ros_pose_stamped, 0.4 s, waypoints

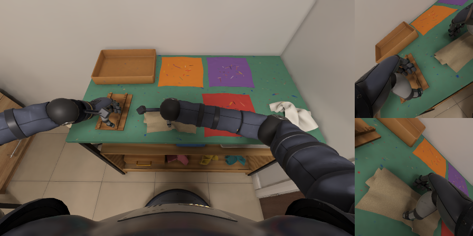R 502 37 808, -1 0 -100, 100 1 -1, 78, tips 15 0 124, 21 93 126, 4 94 125, -12 94 122, -28 93 107. L 452 255 872, 0 -12 -99, -99 13 -1, 50, tips 15 -14 125, 21 -79 126, 4 -79 125, -12 -80 122, -28 -82 109. Base. Head 0 58. Camera 119 0 1404, 53 0 -85, 0 -100 0
right_pose: {position: {x: 0.5017, y: 0.0370, z: 0.8082}, orientation: {x: -0.702, y: -0.712, z: 0.003, w: 0.003}}
right_gripper: {position: 0.0782}
right_thumb: {thumb_x: 0.0150, thumb_y: 0.0003, thumb_z: 0.1243}
right_index: {index_x: 0.0213, index_y: 0.0934, index_z: 0.1255}
right_middle: {middle_x: 0.0036, middle_y: 0.0935, middle_z: 0.1253}
right_ring: {ring_x: -0.0123, ring_y: 0.0936, ring_z: 0.1217}
right_little: {little_x: -0.0275, little_y: 0.0929, little_z: 0.1075}
left_pose: {position: {x: 0.4524, y: 0.2549, z: 0.8723}, orientation: {x: 0.659, y: -0.749, z: 0.046, w: 0.041}}
left_gripper: {position: 0.0502}
left_thumb: {thumb_x: 0.0149, thumb_y: -0.0140, thumb_z: 0.1245}
left_index: {index_x: 0.0211, index_y: -0.0791, index_z: 0.1256}
left_middle: {middle_x: 0.0042, middle_y: -0.0792, middle_z: 0.1252}
left_ring: {ring_x: -0.0124, ring_y: -0.0797, ring_z: 0.1218}
left_little: {little_x: -0.0278, little_y: -0.0818, little_z: 0.1095}
base: {forward: 0.0000, left: 0.0000, turn_left: 0.000}
head: {pan: 0.002, tilt: 1.014}

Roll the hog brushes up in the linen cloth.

right_pose: {position: {x: 0.5007, y: 0.0371, z: 0.7946}, orientation: {x: -0.702, y: -0.712, z: 0.006, w: 0.006}}
right_gripper: {position: 0.0780}
right_thumb: {thumb_x: 0.0150, thumb_y: 0.0004, thumb_z: 0.1243}
right_index: {index_x: 0.0213, index_y: 0.0936, index_z: 0.1255}
right_middle: {middle_x: 0.0036, middle_y: 0.0936, middle_z: 0.1253}
right_ring: {ring_x: -0.0123, ring_y: 0.0938, ring_z: 0.1217}
right_little: {little_x: -0.0274, little_y: 0.0929, little_z: 0.1075}
left_pose: {position: {x: 0.4520, y: 0.2549, z: 0.8724}, orientation: {x: 0.659, y: -0.749, z: 0.046, w: 0.041}}
left_gripper: {position: 0.0499}
left_thumb: {thumb_x: 0.0149, thumb_y: -0.0141, thumb_z: 0.1246}
left_middle: {middle_x: 0.0043, middle_y: -0.0793, middle_z: 0.1252}
left_ring: {ring_x: -0.0123, ring_y: -0.0790, ring_z: 0.1217}
left_little: {little_x: -0.0279, little_y: -0.0811, little_z: 0.1096}
head: {pan: 0.003, tilt: 1.013}
